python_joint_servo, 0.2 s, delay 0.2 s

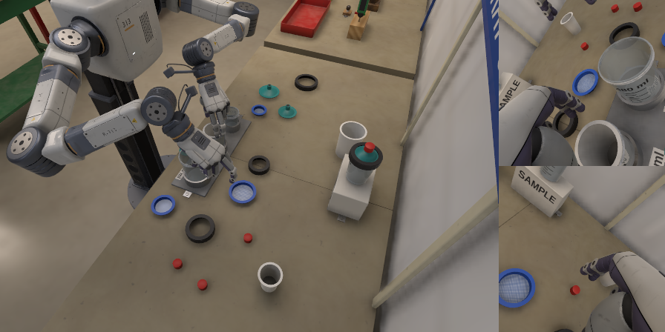R joints 61 64 -47 106 62 -78 34, 580 -350 1093, 0 0 -100, 100 0 0, 96, tips 15 -10 124, 24 104 125, 6 104 126, -10 40 66, -21 39 60. L joints 79 9 -83 105 50 -77 57, 464 -141 1035, 0 0 -100, -77 64 0, 88, tips 15 5 124, 24 -98 126, 6 -98 125, -10 -40 66, -22 -39 59. Torso joints 750. Base. Camera 867 -770 1731, -25 57 -78, 92 39 -1
right.servo_j([1.071, 1.122, -0.820, 1.842, 1.079, -1.368, 0.590])
right.gripper.move(0.096)
right.move_thumb(0.015, -0.010, 0.124)
right.move_index(0.024, 0.104, 0.125)
right.move_middle(0.006, 0.104, 0.126)
right.move_ring(-0.010, 0.040, 0.066)
right.move_little(-0.021, 0.039, 0.060)
left.servo_j([1.378, 0.149, -1.447, 1.836, 0.874, -1.341, 0.992])
left.gripper.move(0.088)
left.move_thumb(0.015, 0.005, 0.124)
left.move_index(0.024, -0.098, 0.126)
left.move_middle(0.006, -0.098, 0.125)
left.move_ring(-0.010, -0.040, 0.066)
left.move_little(-0.022, -0.039, 0.059)
torso.move(0.750)
base.move(0.000, 0.000, 0.000)

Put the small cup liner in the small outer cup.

right.servo_j([1.071, 1.120, -0.821, 1.840, 1.078, -1.369, 0.589])
right.move_ring(-0.010, 0.040, 0.065)
left.servo_j([1.377, 0.150, -1.447, 1.834, 0.875, -1.339, 0.990])
left.gripper.move(0.087)
left.move_index(0.024, -0.097, 0.125)
left.move_middle(0.006, -0.099, 0.125)
left.move_little(-0.021, -0.040, 0.059)
base.move(0.000, -0.004, 0.039)
